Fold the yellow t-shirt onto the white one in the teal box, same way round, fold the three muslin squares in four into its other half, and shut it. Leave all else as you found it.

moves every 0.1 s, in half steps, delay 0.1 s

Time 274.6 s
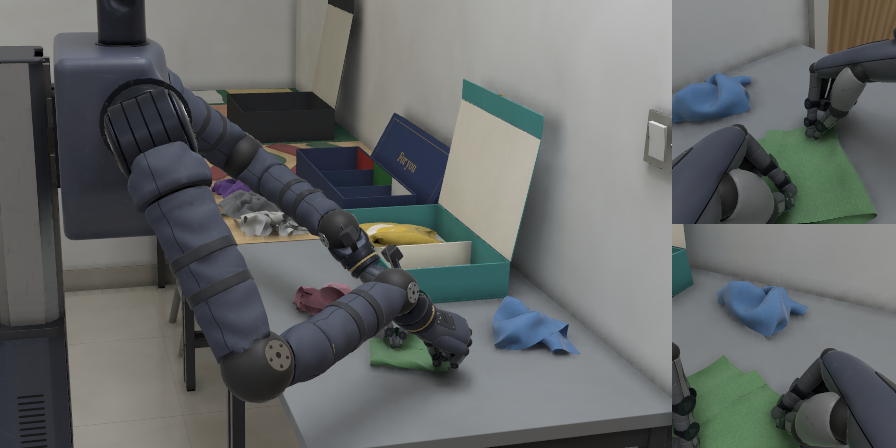C518 R548685643493588546598499517000t509545624i517549625m506545562r490543556l478542551e480646551 L532685659501588453400502503000t510458624i517452625m507455563r490457556l478458551e457626743

L495502517
L495502517
L497502518
L497502518
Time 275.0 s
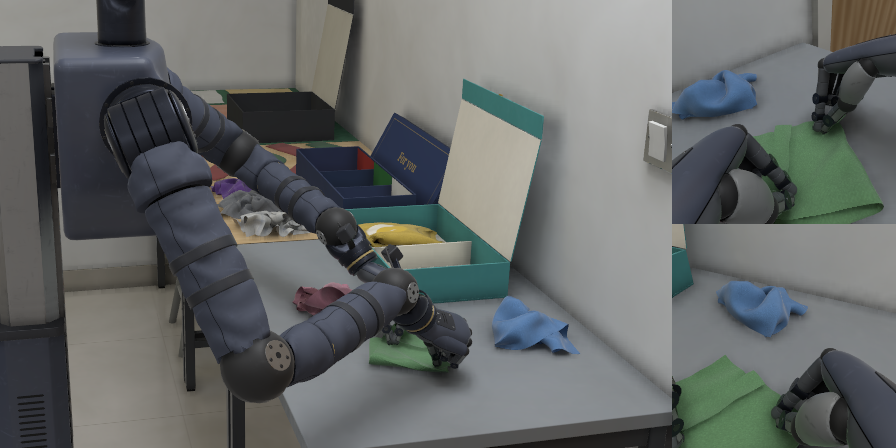C518 R548685643493588546598499517000t509545624i517549625m506545562r490543556l478542551e480646551 L531685663501588453400502503000t511458624i517452625m507455563r490457556l478458551e455625746

L497502518
L495502517
L496502513
L497502510
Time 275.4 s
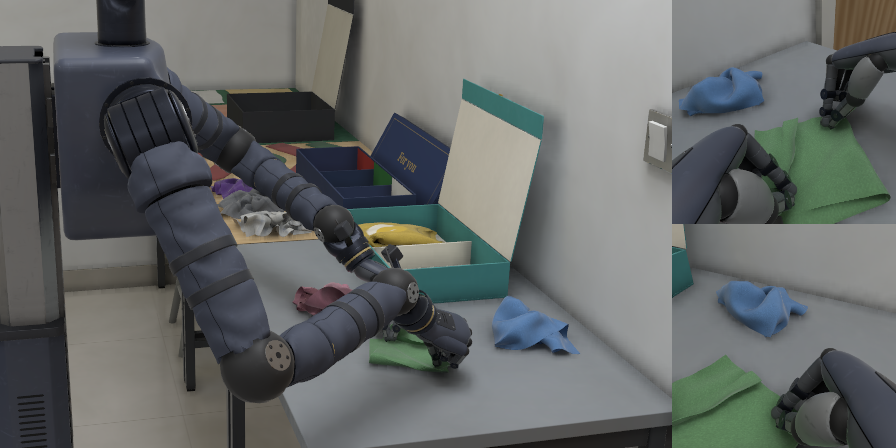C518 R548685643493588546598499517000t509545624i517549625m506545562r490543556l478542551e480646551 L530685666501588453400502503000t511458624i517452625m507455563r490457556l478458551e453623748

R501512498
hold
R501510498
hold
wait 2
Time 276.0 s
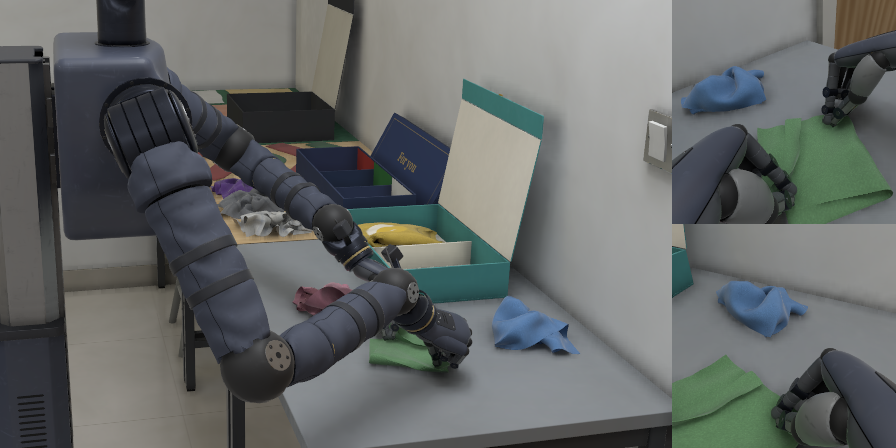C518 R548685643493588546598499517000t509545624i517549625m506545562r490543556l478542551e480646551 L529685667501588453400502503000t511458624i517452625m507455563r490457556l478458551e453623749

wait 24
L501502504
L502502509
L500502513
L502502515
L501502517
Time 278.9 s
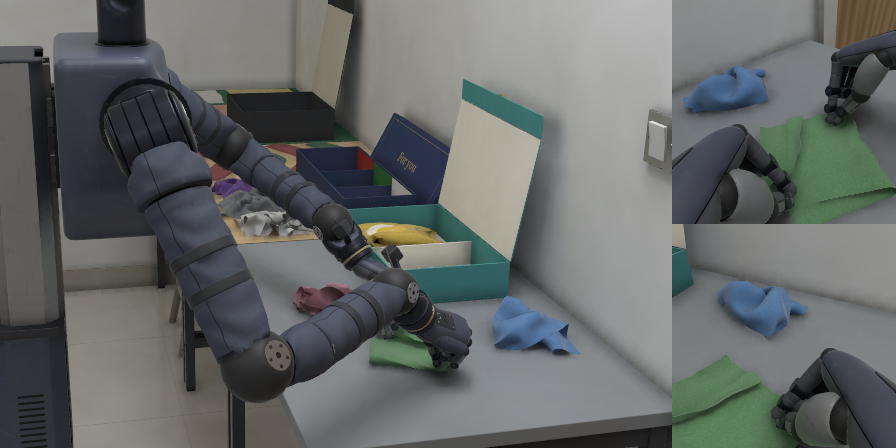C518 R548685643493588546598499517000t509545624i517549625m506545562r490543556l478542551e480646551 L529685668501588453400502503000t510458624i517452625m507455563r490457556l478458551e452622750

L501502517
L501502517
L501502517
L501502517
